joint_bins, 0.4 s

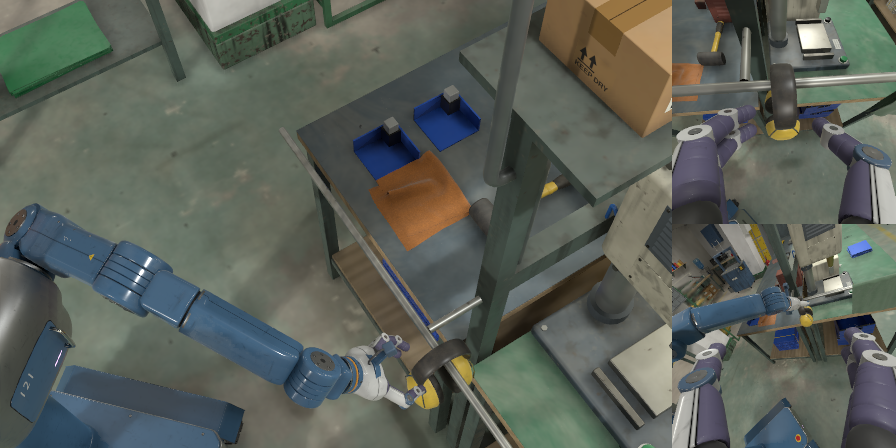R joints 172 25 92 41 -62 24, 577 -180 554, 39 81 -43, 76 -55 -35, 126, tips 0 -75 146, 12 74 147, -12 74 147. L joints 125 -18 53 143 47 -15, 798 162 303, 56 44 -70, 61 -80 -1, 62, tips 0 40 145, 12 -39 147, -12 -39 147. Torso joints 744. Camera 878 -298 1635, -18 47 -87, 97 25 -7

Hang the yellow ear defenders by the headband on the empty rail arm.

128 128 128 128 128 128 255 128 128 128 128 128 128 128 128 128 104 133 121 84 113 162 95 128 122 128 128 134 128 128 134 128 128
